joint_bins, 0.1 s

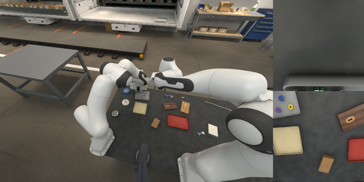R joints 36 1 3 123 0 56 39, 482 -19 295, 0 0 -100, 0 -100 0, 80. L joints 20 42 -7 104 15 51 13, 619 207 18, -30 -5 -95, 18 -98 0, 27. Camera -87 22 908, 61 18 -77, 28 -96 0

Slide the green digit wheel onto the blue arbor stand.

128 128 128 128 128 128 128 255 128 128 128 128 128 128 128 0
